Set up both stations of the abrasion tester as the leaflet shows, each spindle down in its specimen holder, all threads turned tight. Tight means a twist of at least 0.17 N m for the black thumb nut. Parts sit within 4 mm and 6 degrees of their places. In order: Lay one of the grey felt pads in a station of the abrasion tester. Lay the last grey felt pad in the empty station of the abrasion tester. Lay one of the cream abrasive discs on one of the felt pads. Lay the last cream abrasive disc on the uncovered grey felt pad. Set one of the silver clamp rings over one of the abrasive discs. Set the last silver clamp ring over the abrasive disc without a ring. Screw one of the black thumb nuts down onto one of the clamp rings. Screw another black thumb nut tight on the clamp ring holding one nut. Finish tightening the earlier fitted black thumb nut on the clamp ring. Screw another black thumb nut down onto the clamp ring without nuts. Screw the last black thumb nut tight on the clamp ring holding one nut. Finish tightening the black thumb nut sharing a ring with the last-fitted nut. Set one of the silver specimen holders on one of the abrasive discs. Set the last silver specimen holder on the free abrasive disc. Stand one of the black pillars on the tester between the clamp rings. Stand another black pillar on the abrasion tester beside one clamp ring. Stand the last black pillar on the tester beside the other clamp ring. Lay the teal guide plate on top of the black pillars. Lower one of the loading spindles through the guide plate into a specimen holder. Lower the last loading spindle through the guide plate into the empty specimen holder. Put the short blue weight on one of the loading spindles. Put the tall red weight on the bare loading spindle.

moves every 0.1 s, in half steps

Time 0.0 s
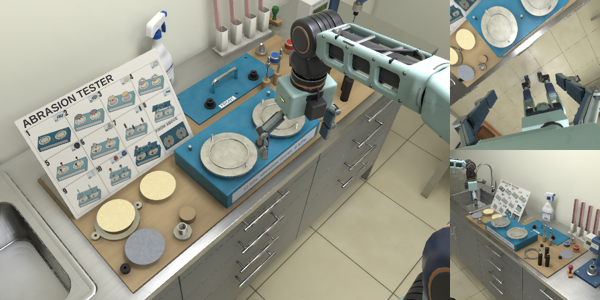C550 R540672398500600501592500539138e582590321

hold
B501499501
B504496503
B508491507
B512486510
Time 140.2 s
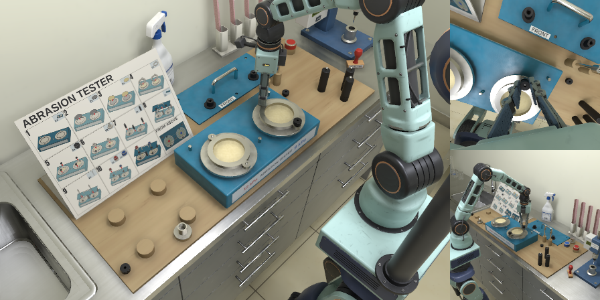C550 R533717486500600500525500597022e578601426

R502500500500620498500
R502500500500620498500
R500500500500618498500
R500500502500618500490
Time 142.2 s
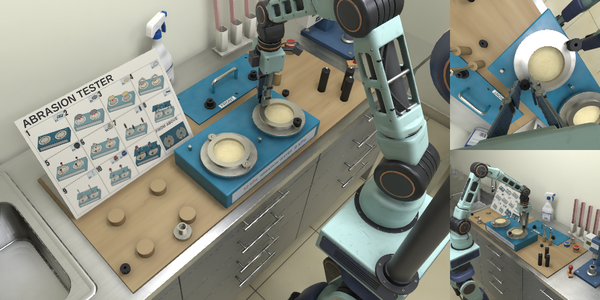C550 R533717486500600500523500403023e565602418

R500498500500524500504
hold
hold
hold
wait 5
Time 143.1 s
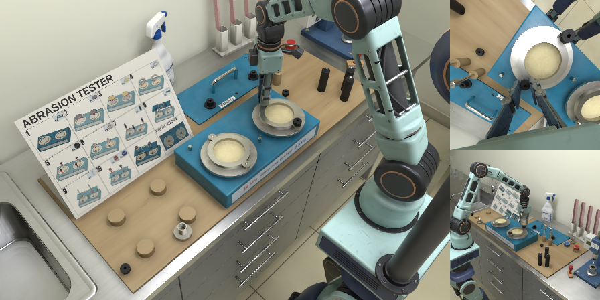C550 R533717486500600500513500401023e564602418

R500498502502544500500
R500498502502586498500e490502492
R498498500500602498500
R500498502500602500490
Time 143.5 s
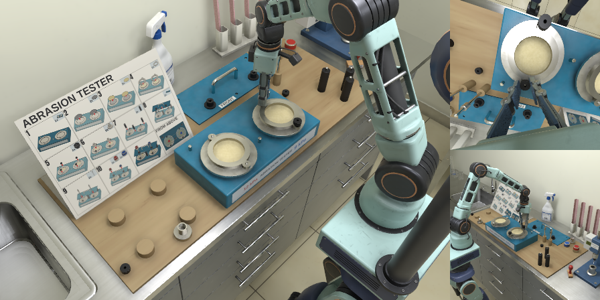C550 R533717486501600500465500406024e562603416

R500498502502602500500
R502498502502594500500
R502498502500560500500
R502498502500524500490
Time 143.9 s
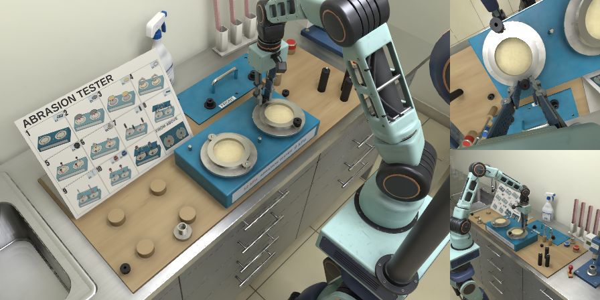C550 R533717486499600500417499444024e559604414

hold
hold
R502498502502502498516
hold
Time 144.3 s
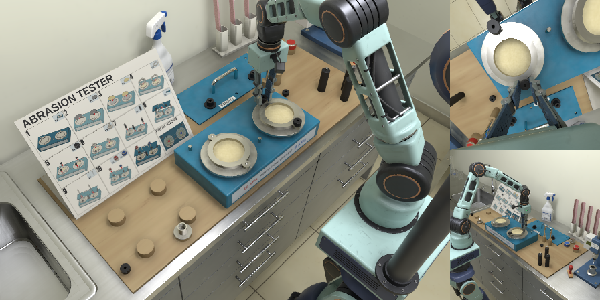C550 R533717486500600500415500447024e558604414

R502498502500500500500
hold
hold
hold
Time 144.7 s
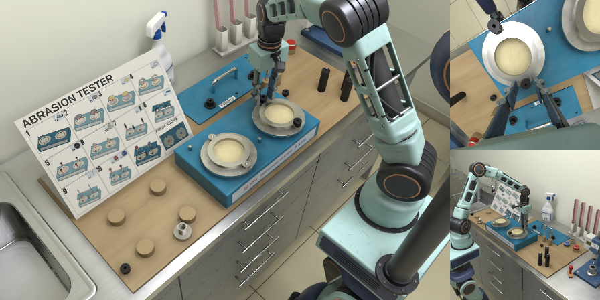C550 R533717486500600500415500447040e559604414

hold
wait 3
R498502498
hold
hold
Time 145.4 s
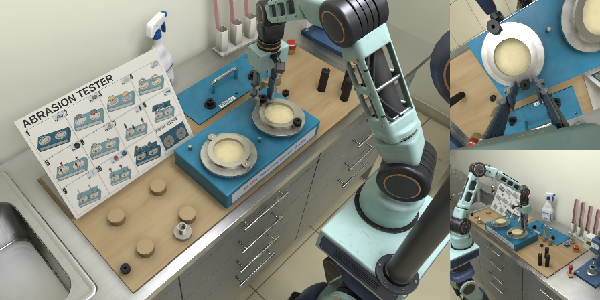C550 R533717486500600500415500447040e558604414

hold
R502486500500484500500
R504474498500462500500
R508470492500438500500
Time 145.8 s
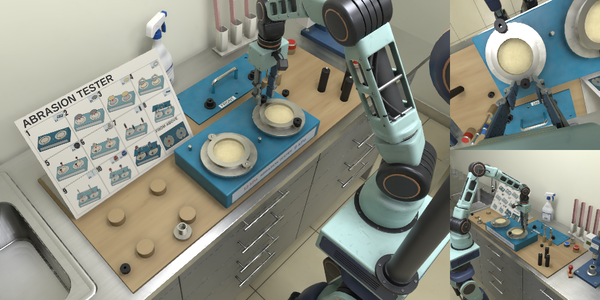C550 R533714485500600500423500436040e560603413

R513472487500418500500
R517478483500406500500
R519484483500402500500
R517490483498402500500
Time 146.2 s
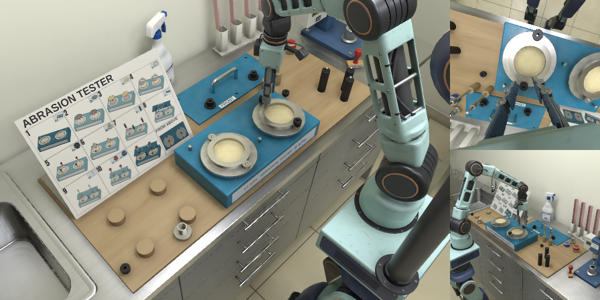C550 R537709482500600501480501402040e569598411

R517492483498404502500
R517494481498404502500
R517496481500404500500
R515498481500404500500
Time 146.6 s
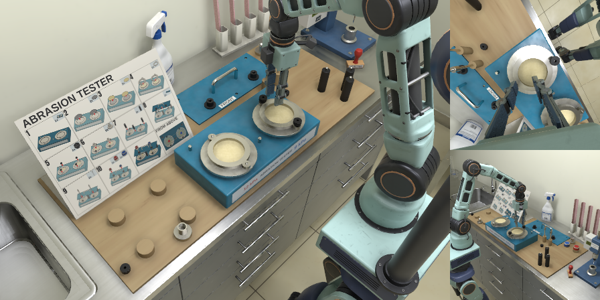C550 R540708478500600500550501413040e576595410

R517498483498404500500
R517498485498404500500
R517500485500404500500
R515500483500404500500
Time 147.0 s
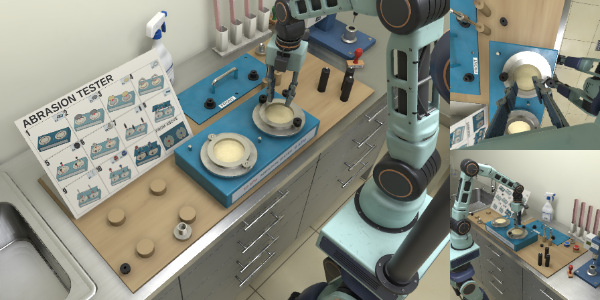C550 R544708474500600500595500469040e581594408

R517498483498404500500
R515498483498404500500
R517500483498404500500
R517500483500404500500
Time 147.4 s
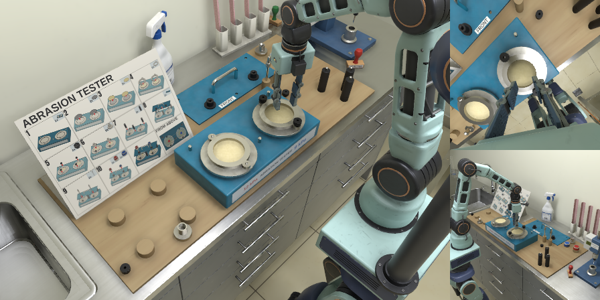C550 R548708471500600500592500539040e585592406

R517498483500404500500
R517498481498402500500
R519500481498404500500
R519502479500402502500
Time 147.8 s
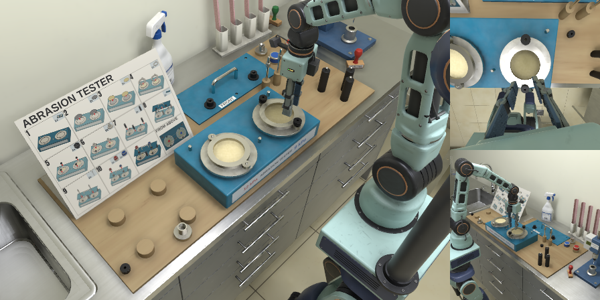C550 R551707467500600500543500590040e589591403

R521502479500404502500
R521510479500408500500
R519520481500418500500
R510530488498446500500
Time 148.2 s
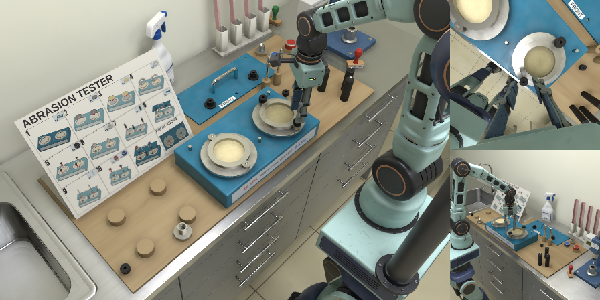C550 R556710462499600500476499597040e592590399

R504532496498474498500
R500530500
R500520500500498500500
R500510498
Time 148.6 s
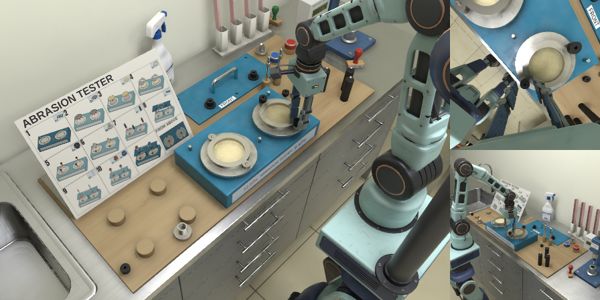C550 R556716462500600500465500594040e590591403

hold
hold
hold
R500500502500500500478
hold
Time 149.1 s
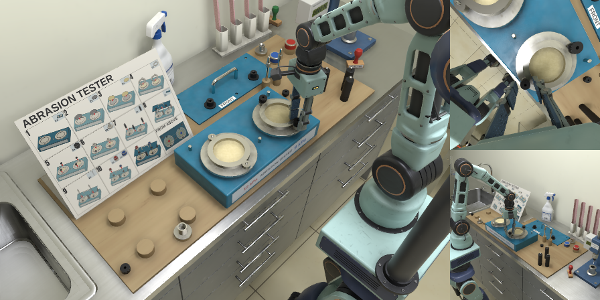C550 R556716461500600500465500594040e590591403

hold
hold
hold
hold
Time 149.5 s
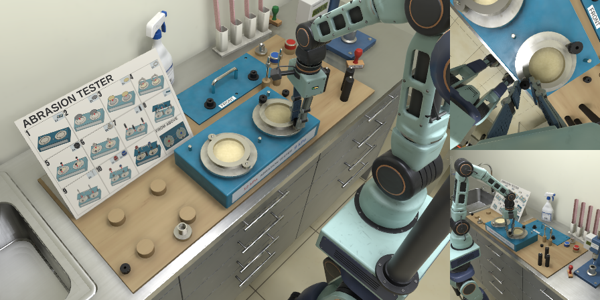C550 R556716462500600500465500594023e590591403

R500500500502522500492
R500500500502562500500
R500500500500592500500
R500500500500600500504
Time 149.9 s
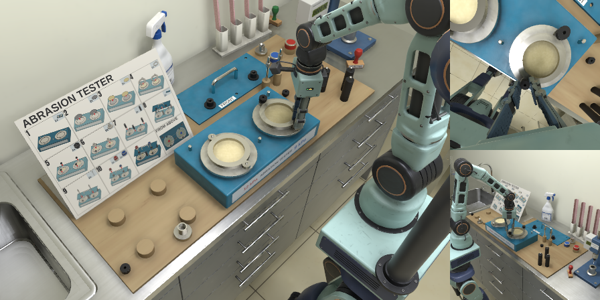C550 R556716462500600500504500600022e590591402

R500500500500602498500
R500500500500602498500
R500500500500580500500
R500500500500542500500
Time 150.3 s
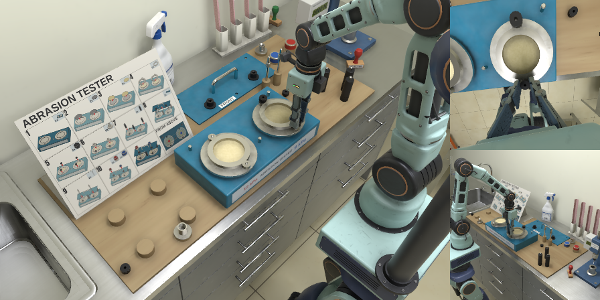C550 R556716462500600500566500575022e589591402

hold
hold
R500500500500544500500
R500500500500586500500
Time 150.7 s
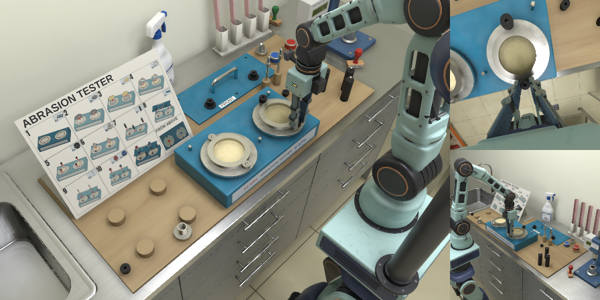C550 R556716462500600500577500563022e589591402

R500500500500602500500
R500500500500604498500
R500500498500604498500
R500500500502596500490
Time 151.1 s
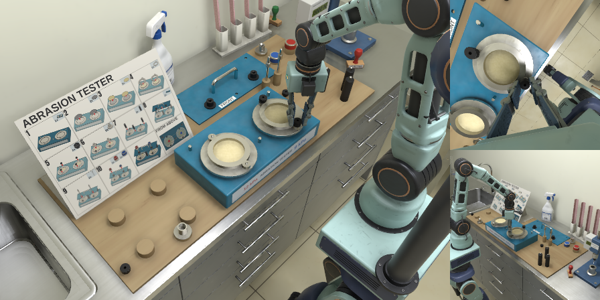C550 R556716462501600500600499493025e588591402

R500500500502560500490
hold
R500500500500504500504
hold
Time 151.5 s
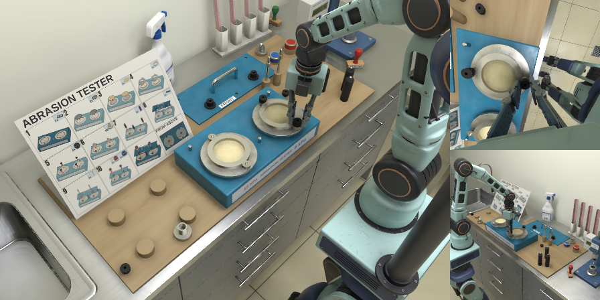C550 R556716462500600500594500467022e588591402

hold
hold
R500500500500542500500
R500500500500584500500
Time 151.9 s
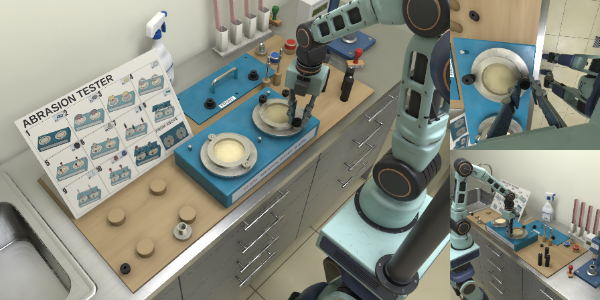C550 R556716462500600500586500448024e588591402

R500500500500602500500
R500500500500602500490
R500500500500602500490
R500500500500594498500
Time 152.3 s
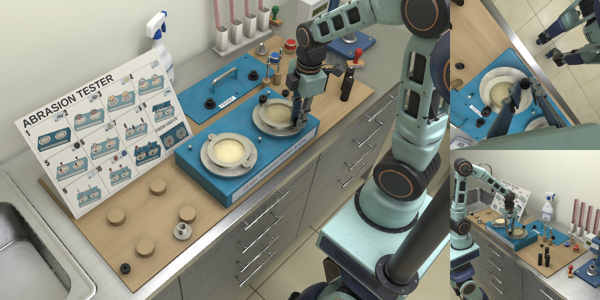C550 R556716462500600500528500404023e588591401

R500500500500560500504
R500500500500526500500
hold
hold
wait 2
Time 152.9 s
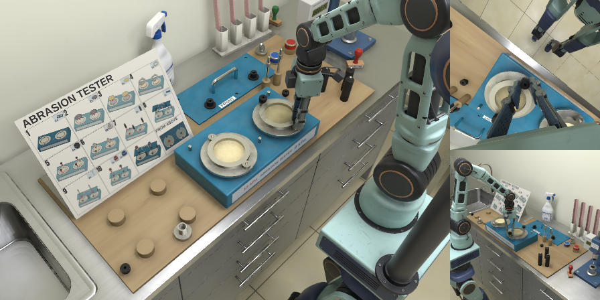C550 R556716462500600500510500401023e588591401

R500500500500500500516
hold
hold
hold
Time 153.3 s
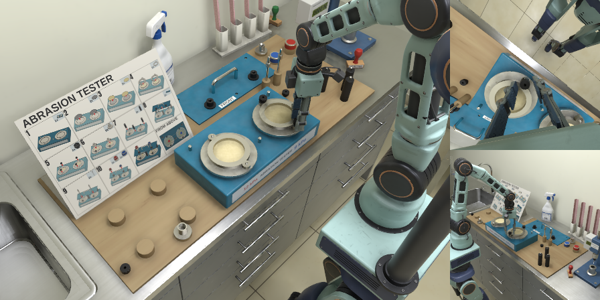C550 R556716462500600500510500401040e588591401

hold
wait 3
R500478506500484500500
R501460516500462500500
R502462536500434500500
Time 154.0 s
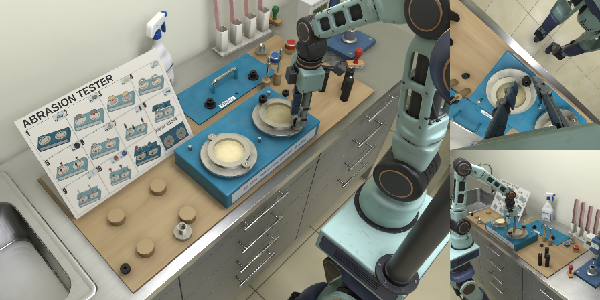C550 R556712463500600500523500403040e589591400

R502476556500412500500
R499492564498404500500
R499500560498400500500
R500504554500398500500
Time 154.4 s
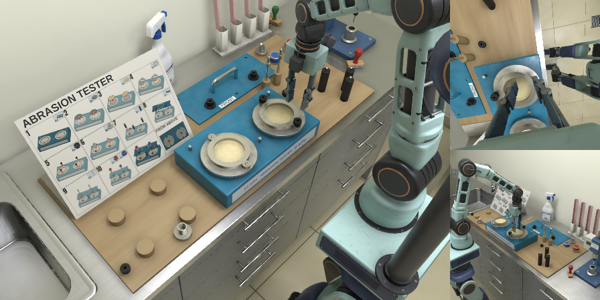C550 R556709476500600499580499440040e585593407

R500504552502398502500
R500506550500400502500
R502506550500400502500
R502506548500398502500
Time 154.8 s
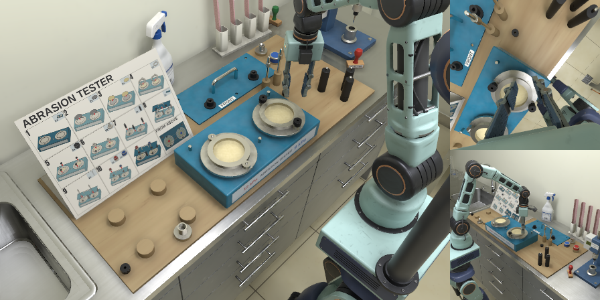C550 R556710487500600499599500511040e582596416

R500504546502400500500
R500504546502400500500
R500506546500400502500
R502508546500400502500
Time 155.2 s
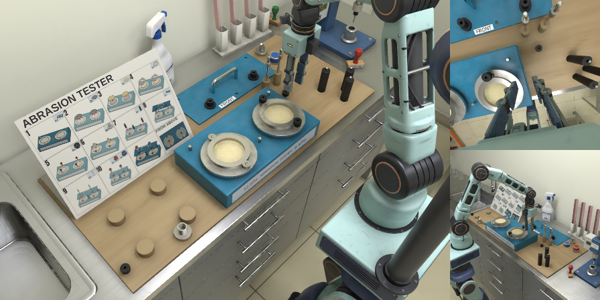C550 R557711497500600500565500576040e583599425

R502510546500398502500
R500512546500400502500
R500516546502402500500
R500520548502400502500
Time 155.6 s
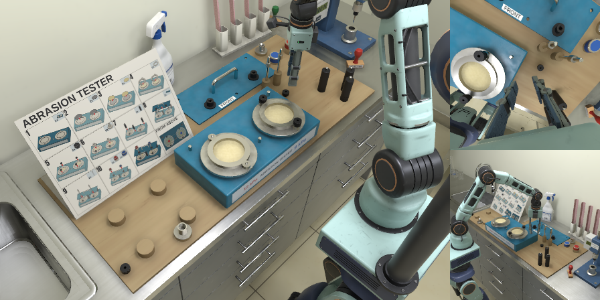C550 R557714507500600500495500600040e585604434

R500524548502398502500
R502532546500398502500
R500540542500402500500
R500552536502406502500
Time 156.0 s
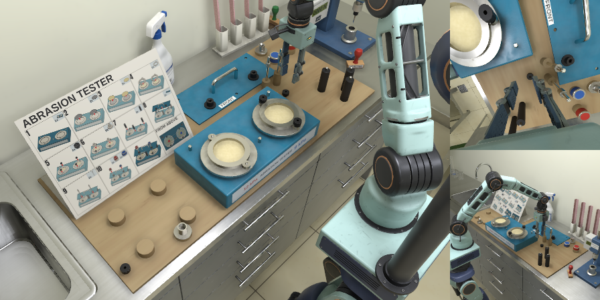C550 R557720517500600499428501569040e588612446

R499556526502416502500
R499550514502442502500
R500536504502468500500
R500520500502486500500e494504504
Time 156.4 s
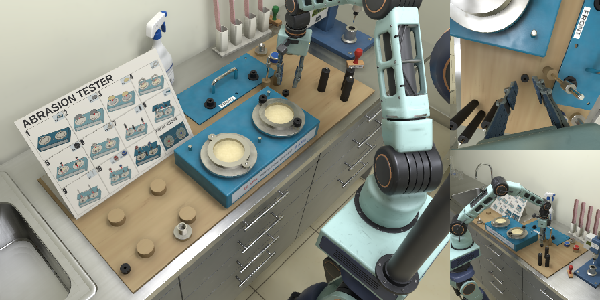C550 R557731521500600500405500530040e590618452

hold
R500500500500500500500
hold
hold
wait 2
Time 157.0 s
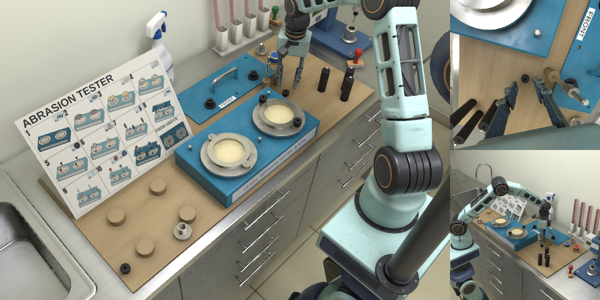C550 R557732521500600500404500528040e589618452

R498518498
R498534498
R500540498
R500532500
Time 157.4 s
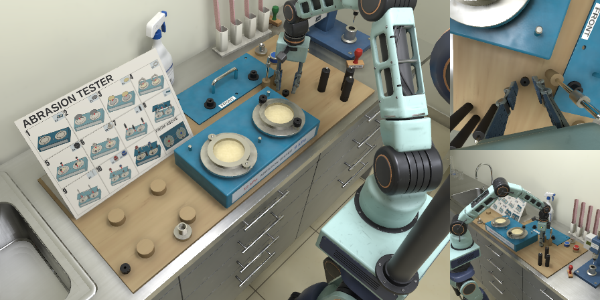C550 R557738521500600500404500528040e589620454

R500526500
R500520500
hold
hold
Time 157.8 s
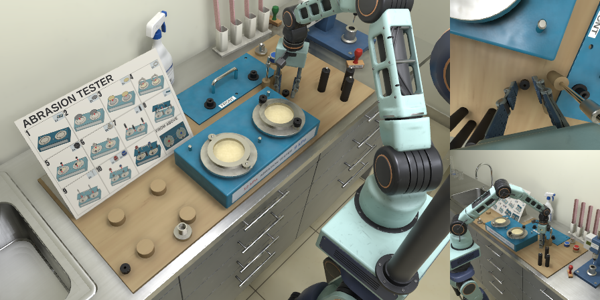C550 R557742521500600500404500528040e588622456

R500500500
hold
R500500500500500500460
hold
hold
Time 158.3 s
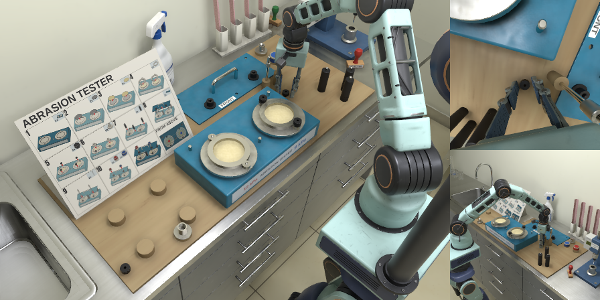C550 R557742521500600500404500528030e588622456

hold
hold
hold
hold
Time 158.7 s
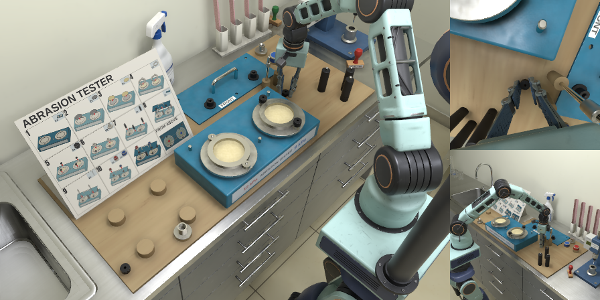C550 R557742521500600500404500528023e588622456

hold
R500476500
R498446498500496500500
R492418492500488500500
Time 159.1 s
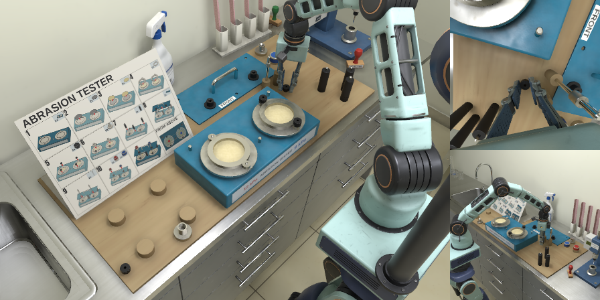C550 R557734520500600500403500526023e589619454

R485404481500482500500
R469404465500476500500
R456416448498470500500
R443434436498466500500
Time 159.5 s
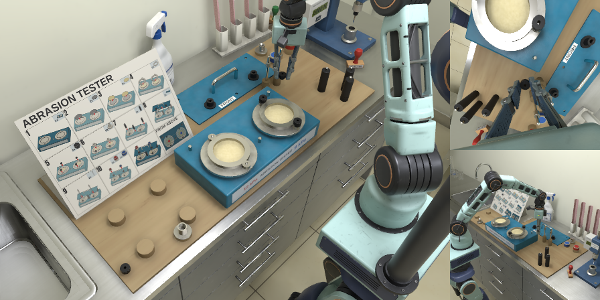C550 R549715512500600501400500507023e590610444

R435450427498464500500
R431464423498462500500
R429476419498462500500
R429486417498462500500
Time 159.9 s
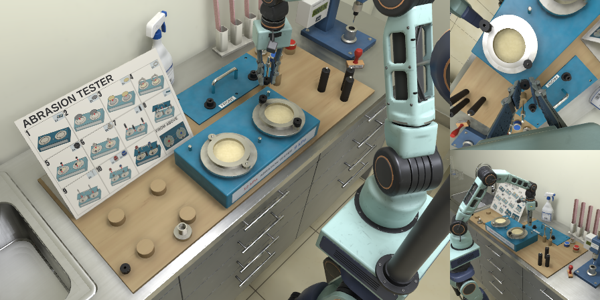C550 R534707494500600500402500478022e587603434

R427492417500460500500
R427498417500458500500
R427500417498460502500
R427500417498462502500
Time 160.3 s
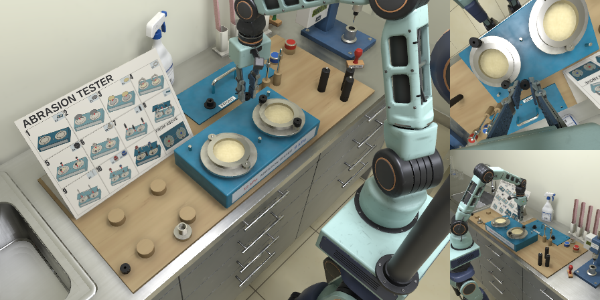C550 R518707476500600500414500450022e583601429

R427500417498464500500
R427500415500466500500
R427502417500470500500
R433506423500476502500
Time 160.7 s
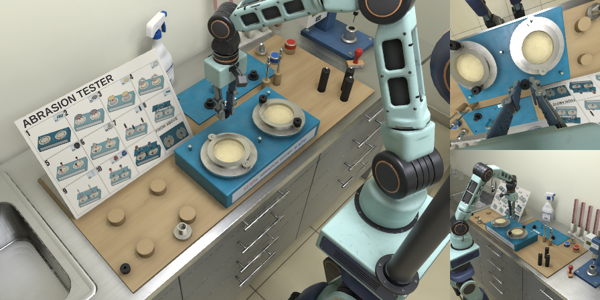C550 R502707458501600501428501430022e577601426

R439512431498480502500
R462522456498486500500
R483526479
R496518494500498502500
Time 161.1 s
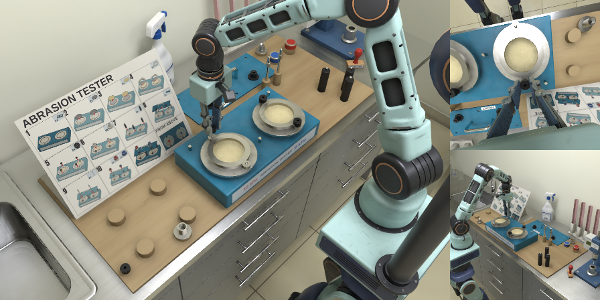C550 R495712449501600500434500424022e571604427

R500506500
hold
hold
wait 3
R500506500
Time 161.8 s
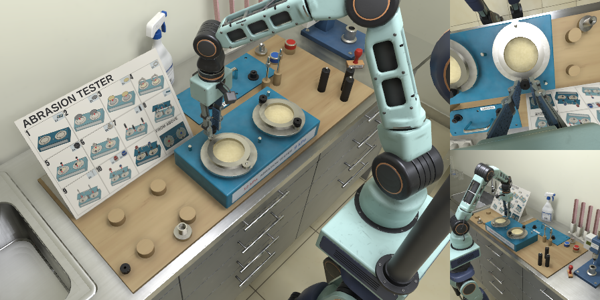C550 R495712450500600500435500424022e571604427

R500512500
R500516500
R500514500
R500508500
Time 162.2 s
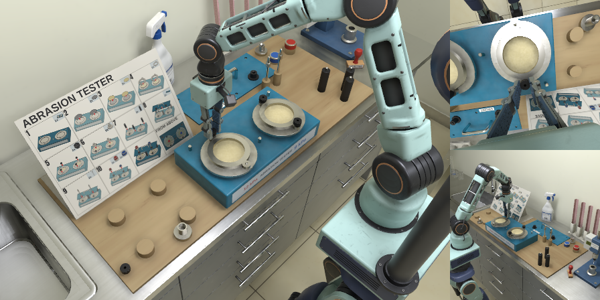C550 R495715449500600500435500424022e570604428

hold
hold
hold
R500500502500548500500
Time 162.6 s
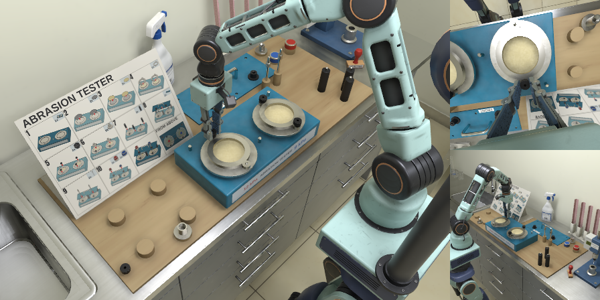C550 R495715449500600500432500427022e570605428

R500502502500598500500
R500504502500616500500
R500504502500618498500
R500506502500618498500
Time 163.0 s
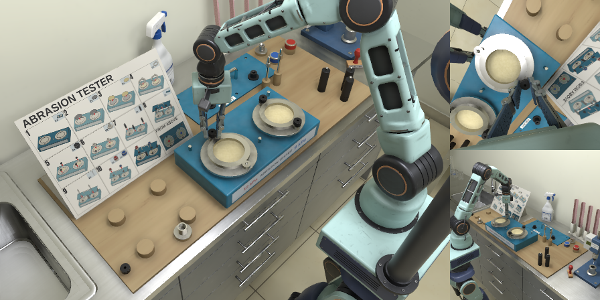C550 R495715449499600499400499504022e567603423

R500506502502618498500
R502506502502616498500
R502506502500616498500
R502506502500618498500
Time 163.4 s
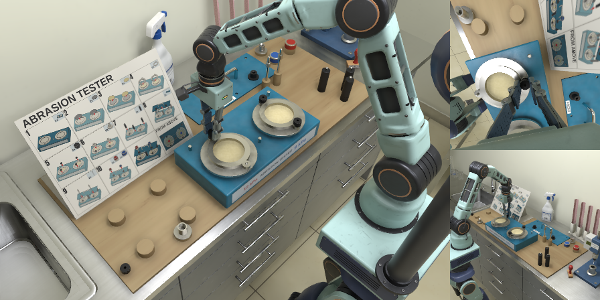C550 R495715449499600500439499579022e565602418

R502506500500618498500
R502506500500618498500
R502506500500618498500
R502506500500616498500
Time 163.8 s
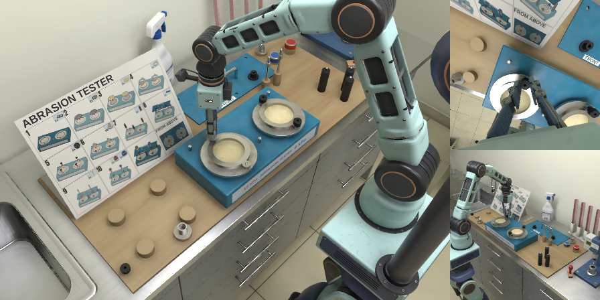C550 R495715449499600500523500597022e562602413

R502506500500618498500
R502506500500618498500
R502506500500616498500
R502506500500618498500
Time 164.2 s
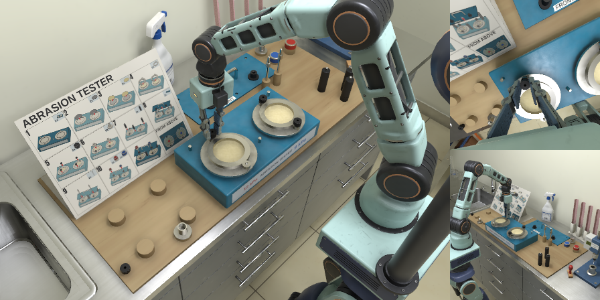C550 R495715449499600501589501545022e560602409

R502506500500618498500
R502506500500618498500
R500506500500618498500
R500506500498618498500
